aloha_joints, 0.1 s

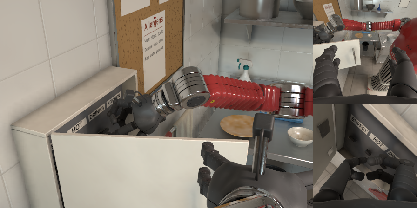R joints 79 7 -62 71 -146 67 -80, 751 43 1424, 79 25 -55, 53 -73 43, 0, tips 0 -2 146, 18 12 110, -18 11 110, -18 -9 110. L joints 47 62 -2 111 -44 87 -121, 370 254 1578, 6 -93 -35, -100 -6 1, 126, tips 18 74 147, 18 -74 147, -18 -74 147, -18 74 147. Torso joints 731. Camera 342 622 1853, 39 -81 -45, -91 -42 -2
[0.821, 1.085, -0.034, 1.929, -0.766, 1.511, -2.109, 1.00, 0.018, 0.074, 0.147, 0.018, -0.074, 0.147, -0.018, -0.074, 0.147, -0.018, 0.074, 0.147, 1.386, 0.123, -1.079, 1.233, -2.542, 1.163, -1.403, 0.00, 0.000, -0.002, 0.146, 0.018, 0.012, 0.110, -0.018, 0.011, 0.110, -0.018, -0.009, 0.110, 0.731]

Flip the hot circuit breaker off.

[0.821, 1.085, -0.034, 1.928, -0.766, 1.511, -2.110, 1.00, 0.018, 0.074, 0.147, 0.018, -0.074, 0.147, -0.018, -0.074, 0.147, -0.018, 0.074, 0.147, 1.389, 0.110, -1.081, 1.192, -2.538, 1.139, -1.419, 0.00, 0.000, -0.001, 0.146, 0.018, 0.012, 0.109, -0.018, 0.011, 0.108, -0.018, -0.011, 0.108, 0.731]
